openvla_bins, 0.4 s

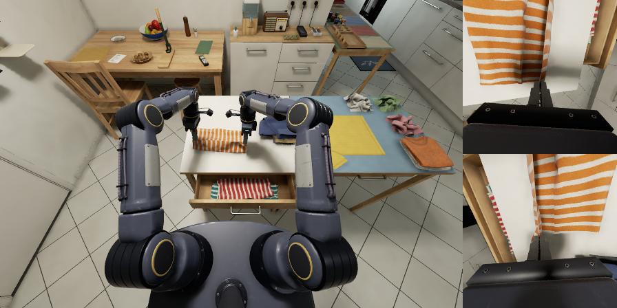R 70 -65 854, -2 74 68, 9 -67 73, 1. L -186 -85 869, -2 74 67, -8 67 -74, 2. Base. Head 0 56. Camera 1571, 0 -56 -83

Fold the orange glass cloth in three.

128 121 135 126 128 128 4 129 122 135 128 128 128 2 128 128 128 128 128
